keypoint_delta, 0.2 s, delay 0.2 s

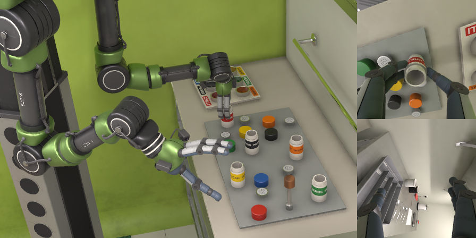R 4 841 1000, 91 20 -36, 19 -98 -8, 126, tips 0 -75 146, 12 74 147, -12 74 147. L 49 1179 1733, 0 100 0, 22 0 98, 35, tips 0 26 144, 12 -26 146, -12 -27 146. Base. Camera 1246, -6 57 82, 99 10 0

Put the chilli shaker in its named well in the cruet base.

R500500500500500500500500500i500500500m500500500 L500499501496501482504501516t500458475i500535484m500538483 B500500500
